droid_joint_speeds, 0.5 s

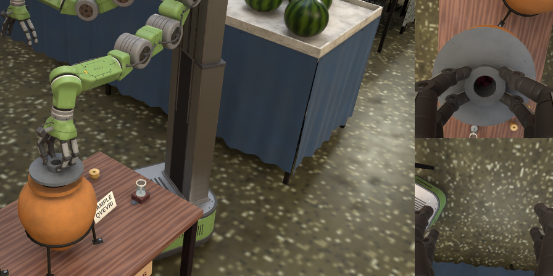R joints 32 18 31 63 128 143 149, 524 -450 328, 5 4 -100, 56 -83 0, 126, tips 18 -74 147, 18 74 147, -18 74 147, -18 -74 147. L joints 31 41 33 25 34 -106 122, 639 525 373, 19 10 -98, 49 -87 1, 32, tips 19 25 145, 18 -23 145, -18 -23 146, -18 26 146. Torso joints 776. Base. Camera 936 1762 1344, -45 -69 -56, -87 49 10

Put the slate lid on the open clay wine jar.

[0.00, 0.00, 0.00, 0.00, 0.00, 0.00, 0.00, 0.00, 0.000, 0.000, 0.000, 0.000, 0.000, 0.000, 0.000, 0.000, 0.000, 0.000, 0.000, 0.000, -0.03, 0.03, -0.09, -0.02, -0.05, 0.10, -0.02, 0.86, 0.000, 0.000, 0.000, 0.000, 0.000, 0.000, 0.000, 0.000, 0.000, 0.000, 0.000, 0.000, 0.000, 0.000, 0.000, 0.000]
